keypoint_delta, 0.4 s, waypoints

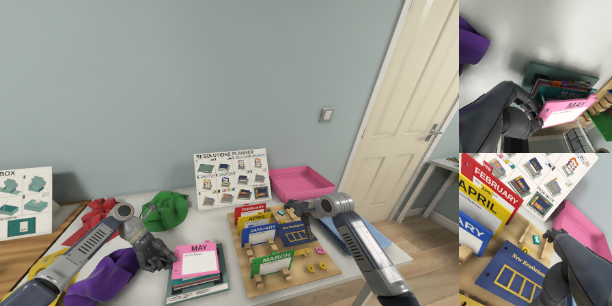R 285 540 468, 0 100 0, -21 0 98, 96, tips 15 -36 106, 21 130 107, 4 130 108, -12 131 105, -30 123 86. L -184 537 320, 93 10 -36, 12 -99 2, 0, tips 14 -39 124, 23 -53 125, 6 -53 125, -10 -43 56, -22 -41 51. Base. Head -12 24. Camera 615, 0 41 91, 100 0 0

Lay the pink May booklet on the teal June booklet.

R500500500t500500500i500500500m500500500r500500500l499502497 L500500500499512500497512500t501485494i499508497m500506497r500501500l500500500 E500500
